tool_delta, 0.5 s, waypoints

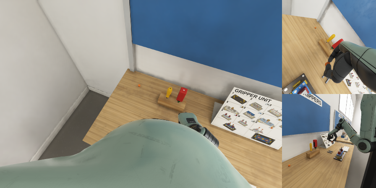R 210 711 208, 8 99 -6, 2 6 100, 3, tips 23 39 129, 24 68 131, 8 53 76, -14 51 67. Base. Camera 942, 0 86 51, 100 0 0

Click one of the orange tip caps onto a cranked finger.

R480412548501500506497t501508497i502493496m500500500r500499501 B500500500
